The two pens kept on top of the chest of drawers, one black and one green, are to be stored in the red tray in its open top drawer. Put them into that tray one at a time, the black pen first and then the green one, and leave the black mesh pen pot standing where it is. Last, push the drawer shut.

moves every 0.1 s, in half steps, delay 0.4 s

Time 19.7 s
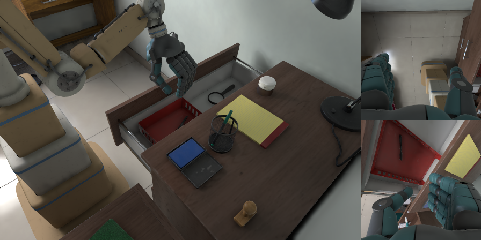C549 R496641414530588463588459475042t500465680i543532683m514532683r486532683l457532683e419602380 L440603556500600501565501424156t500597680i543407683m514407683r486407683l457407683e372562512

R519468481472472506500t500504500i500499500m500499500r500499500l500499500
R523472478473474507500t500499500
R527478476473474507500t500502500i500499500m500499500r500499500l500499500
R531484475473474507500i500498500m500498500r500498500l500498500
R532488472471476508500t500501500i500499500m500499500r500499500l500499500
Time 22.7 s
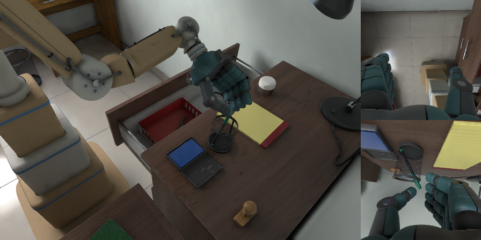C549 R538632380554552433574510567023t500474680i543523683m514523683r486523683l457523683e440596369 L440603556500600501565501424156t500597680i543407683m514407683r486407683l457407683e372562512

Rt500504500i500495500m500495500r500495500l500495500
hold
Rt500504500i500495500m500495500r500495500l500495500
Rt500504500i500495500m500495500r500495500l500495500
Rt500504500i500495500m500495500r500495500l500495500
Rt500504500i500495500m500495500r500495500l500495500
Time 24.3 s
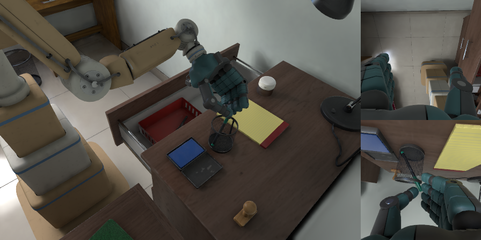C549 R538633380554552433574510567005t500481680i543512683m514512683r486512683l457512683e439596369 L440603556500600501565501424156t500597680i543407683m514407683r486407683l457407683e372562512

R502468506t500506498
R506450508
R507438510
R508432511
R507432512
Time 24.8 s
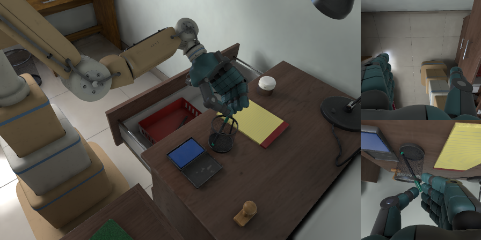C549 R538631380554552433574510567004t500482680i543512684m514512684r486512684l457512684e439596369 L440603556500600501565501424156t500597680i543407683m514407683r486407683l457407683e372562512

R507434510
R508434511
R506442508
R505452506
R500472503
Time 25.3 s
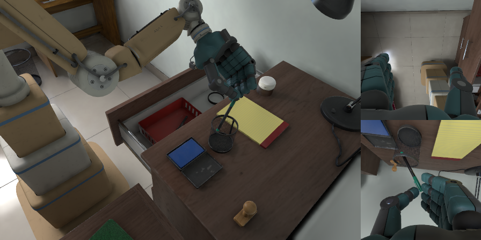C549 R541615383554552434574510567004t500482680i543512684m514512684r486512684l457512684e444593370 L440603556500600501565501424156t500597680i543407683m514407683r486407683l457407683e372562512

R498488501
hold
hold
hold
hold
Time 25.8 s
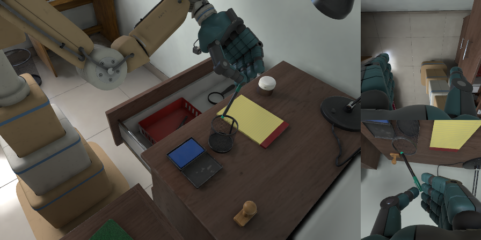C549 R543605385554552433574510567004t500482680i543512684m514512684r486512684l457512684e450590371 L440603556500600501565501424156t500597680i543407683m514407683r486407683l457407683e372562512

R497498500
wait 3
R493500508508502497500
R489504515515504494500
R487506522524508492500
R483508527530510490500
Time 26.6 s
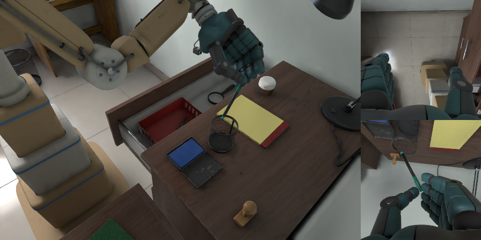C549 R543605385554552433574510567004t500482680i543512684m514512684r486512684l457512684e450590372 L440603556500600501565501424156t500597680i543407683m514407683r486407683l457407683e372562512

R481512529535510490500
R478518528536512491500
R476518528534514492500
R474520529534516492500
R473524527534516495500
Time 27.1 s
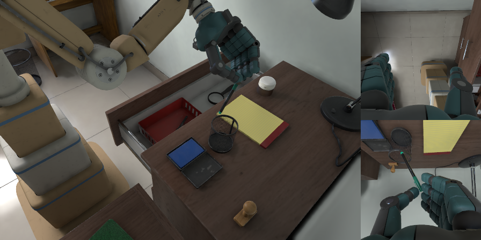C549 R541607389553559440577495563004t500482680i543512684m514512684r486512684l457512684e449590372 L440603556500600501565501424156t500597680i543407683m514407683r486407683l457407683e372562512

R472524526533516498500
R469526525533518498500
R467528526533518498500
R463530524531520502500
R462532523531522505500
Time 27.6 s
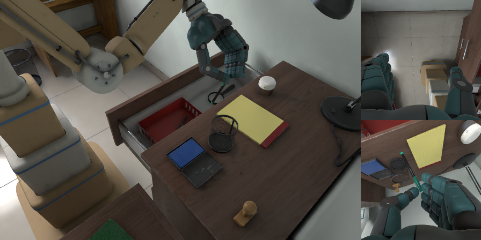C549 R535614398551572454584471547004t500482680i543512684m514512684r486512684l457512684e447592370 L440603556500600501565501424156t500597680i543407683m514407683r486407683l457407683e372562512

R462534523531522505500
R459536522529522506500
R457536519528524507500
R457538519528526507500
R455542516525526511500
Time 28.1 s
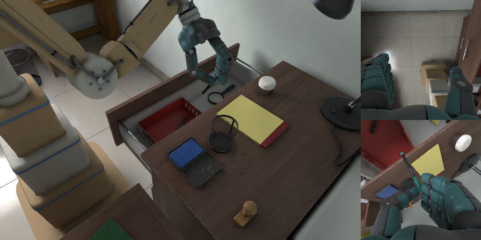C549 R526623405544584468590461520004t500482680i543512684m514512684r486512684l457512684e443594368 L440603556500600501565501424156t500597680i543407683m514407683r486407683l457407683e372562512

R453544517524526512500
R453546514522526513500
R451548514521528515500
R451552514521528515500
R449560512519530516500
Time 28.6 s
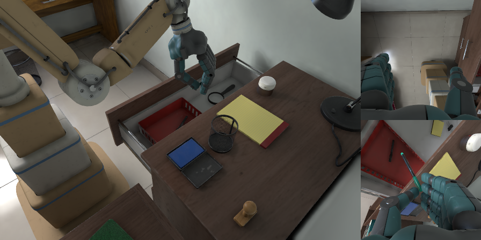C549 R515634410532593482593466488004t500482680i543512684m514512684r486512684l457512684e439597365 L440603556500600501565501424156t500597680i543407683m514407683r486407683l457407683e372562512

R453568510515530517500
R454576509513528518500
R456586507512526516500
R461594504509522513500
R470600500507518510500
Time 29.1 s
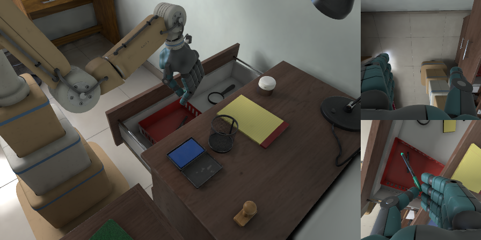C549 R502649415516599494589483458004t500482680i543512684m514512684r486512684l457512684e433600362 L440603556500600501565501424156t500597680i543407683m514407683r486407683l457407683e372562512

R479598495502510506500
R487588492501504502500
R491572491
R496554491
R499540491
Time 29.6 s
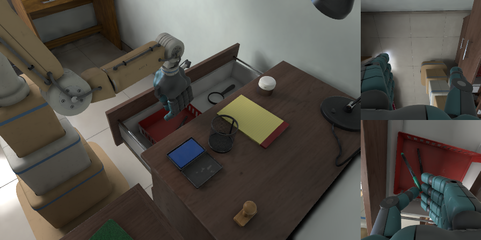C549 R492674416501600500578499438004t500482680i543512684m514512684r486512684l457512684e427602362 L440603556500600501565501424156t500597680i543407683m514407683r486407683l457407683e372562512

R499536491
R497536492500500500500
R497536492
R498534494
R496532495
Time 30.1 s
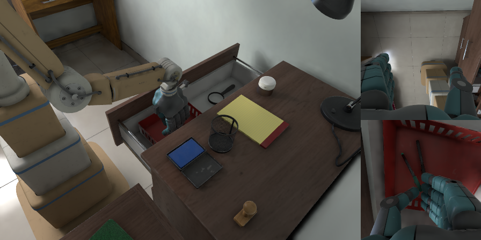C549 R490694414500600500577500437004t500482680i543512684m514512684r486512684l457512684e427602365 L440603556500600501565501424156t500597680i543407683m514407683r486407683l457407683e372562512

R496528495
R496522495t500505499m500496498
R497514500t500504499i500498499m500497499r500498499l500498499
R494510499t500501500i500499500m500499500r500499500l500499500
Rt500500499i500501500m500501500r500501500l500501500
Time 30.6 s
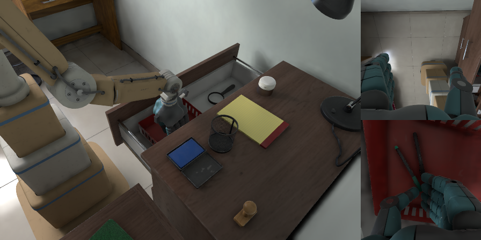C549 R489704413499600500577501437004t500482680i543512684m514512684r486512684l457512684e429601368 L440603556500600501565501424156t500597680i543407683m514407683r486407683l457407683e372562512

Rt500499499i500502500m500502500r500502500l500502500
Rt500498500i500502500m500503500r500502500l500502500
Rt500498500i500503500m500503500r500503500l500503500
Rt500494500i500508500m500508500r500507500l500507500
Rt500491500i500512500m500512500r500509500l500509500
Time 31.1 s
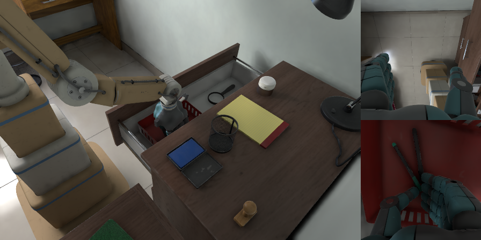C549 R490708412501600501577500436005t500481680i543512684m514512684r486512684l457512684e430600369 L440603556500600501565501424156t500597680i543407683m514407683r486407683l457407683e373562512

Rt500494500i500512500m500509500
Ri500509500m500504500l500505500
Rt500497501i500503500
Rt500497501i500501500
Rt500499500
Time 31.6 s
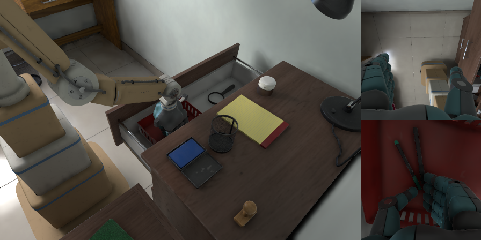C549 R489708413500600501577500436017t500477680i543519683m514519683r486519683l457519683e431600369 L440603556500600501565501424156t500597680i543407683m514407683r486407683l457407683e373562512

Rt500503500i500499500m500499500r500499500l500499500
Rt500505498i500498499m500498499r500498499l500498499
R496494498
R498474497498500497500t500502500i500500499m500500499r500500499l500500499
R500448497496500495500t500495501i500504501m500504501r500504501l500504501
R500420497492500493500t500491502i500506501m500506501r500506501l500506501
R499400496487500489500
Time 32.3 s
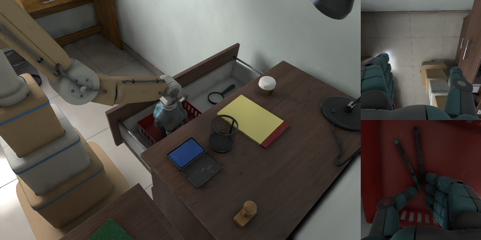C549 R489708413500600500577501437022t500475679i543523683m514523683r486523683l457523683e431600370 L440603556500600501565501424156t500597680i543407683m514407683r486407683l457407683e372562512

R499392496485500489500
R502390496486498491500
R500392497491490494500
R499396498494482499500
R499408498497472502500
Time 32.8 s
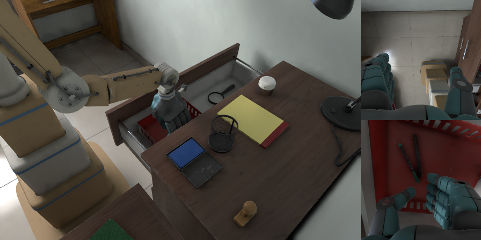C549 R490693412505600495577493437029t500472680i543527683m514527683r486527683l457527683e424603365 L440603556499600501565501424156t500597680i543407683m514407683r486407683l457407683e372562512

R499420506500466503500
R496436518501464504500
R496450532501462504500
R496468545501462504500
R493484552501462504500
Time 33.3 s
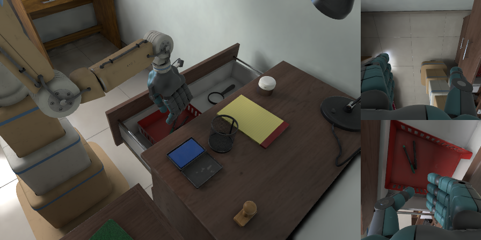C549 R490666411512599490584485448033t500469680i543528683m514528683r486528683l457528683e420604362 L440603556500600501565501424156t500597680i543407683m514407683r486407683l457407683e373562512

R492492553502462503500
R492496550503464500500
R493496548503464500500
R494496546503464500500
R494496546503462500500
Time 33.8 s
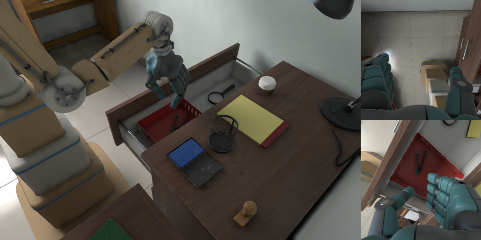C549 R490656421511599495597488480033t500469680i543528683m514528683r486528683l457528683e423603367 L440603556500600501565501424156t500597680i543407683m514407683r486407683l457407683e373562512

R494498546503464500500
R494498546504464499500
R495496548503464498500
R494498546503462498500
R494498549503462498500
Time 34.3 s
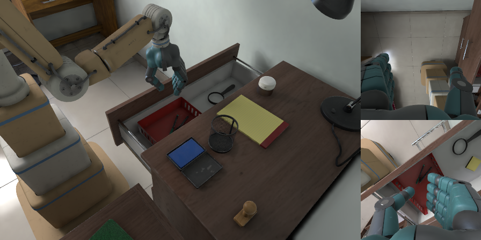C549 R488656434510599501598490514033t500469680i543528683m514528683r486528683l457528683e422602376 L440603556500600501565501424156t500597680i543407683m514407683r486407683l457407683e372562512

R494498549503464498500
R492496550505464496500
R492496553505464496500
R493498555502464496500
R495496561504464495500
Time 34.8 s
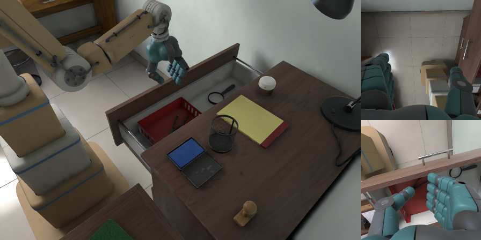C549 R487656448510599507587488547033t500469680i543528683m514528683r486528683l457528683e422600384 L440603556500600501565501424156t500597680i543407683m514407683r486407683l457407683e372562512

R494500566504464495500
R492510570504466495500
R492522570504470495500
R494548546503484498500
R497572520
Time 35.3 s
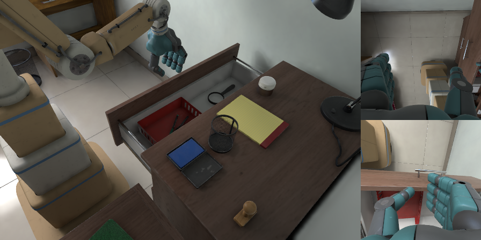C549 R486656463510599513566484573033t500469680i543528683m514528683r486528683l457528683e423597393 L440603556500600501565501424156t500597680i543407683m514407683r486407683l457407683e372562512

R498584501502500499500
R501580494
R505564486
R510544480
R510520483
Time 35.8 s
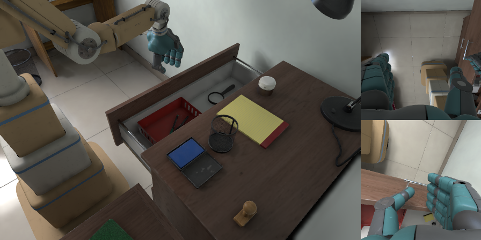C549 R484667479509598516549482585033t500469680i543528683m514528683r486528683l457528683e427592402 L440603556500600501565501424156t500597680i543407683m514407683r486407683l457407683e372563512

hold
hold
hold
R498496497
hold
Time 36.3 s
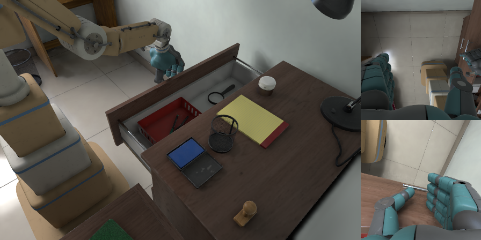C549 R486683477509598516549481585033t500469680i543528683m514528683r486528683l457528683e431590403 L440603556500600501565501424156t500597680i543407683m514407683r486407683l457407683e372563512

hold
R499496496
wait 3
R505494486
R515494477
R519494471
R519496471496500498500
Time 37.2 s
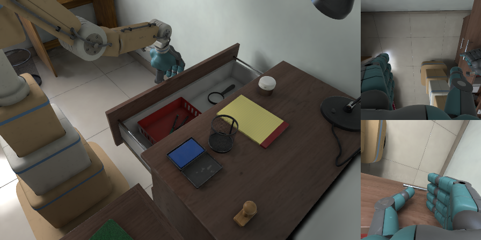C549 R486683476510598517549481585033t500469680i543528683m514528683r486528683l457528683e431590403 L440603556500600501565501424156t500597680i543407683m514407683r486407683l457407683e372563512

R529498459492500493500
R541500445491498491500
R554500431489498491500t500498500 L501494492
R561500424487500489500
R564500421486502488500
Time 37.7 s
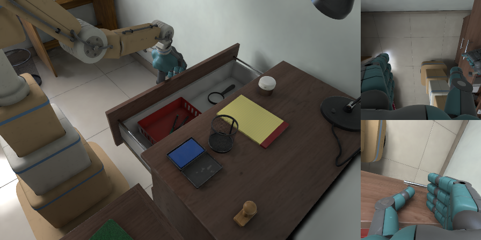C549 R488683474510598516549481585033t500470680i543528683m514528683r486528683l457528683e431591401 L439603556500600501565501424156t500597680i543407683m514407683r486407683l457407683e372563512

R562500422486502488500
R562500425486504488500
R563500424485504486500t500501500l500498500 L498498497
R564500421485504486500t500501500
R564498421485504486500
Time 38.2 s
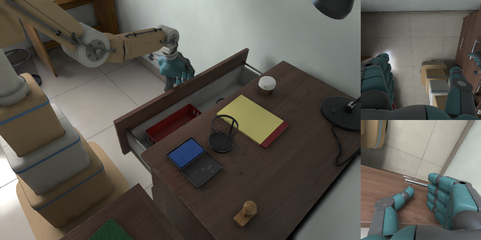C549 R499684460517598508546485587035t500468680i543529684m514529684r486529684l457529684e434592396 L440603556500600501565501424156t500597680i543407683m514407683r486407683l457407683e373563512

R564498421485504486500
R563498424485504486500l500497500
R558496428488506487500
R553496434490506490500
R545494443
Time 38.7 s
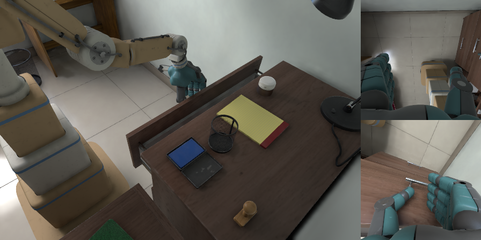C549 R513685444527596496545491589035t500469680i543529684m514529684r486529684l457529684e439591392 L439603556500600501565501424156t500597680i543407683m514407683r486407683l457407683e372563512

R537492453496504495500
R529492462l500496500
R524492468
R522490469
R522490469
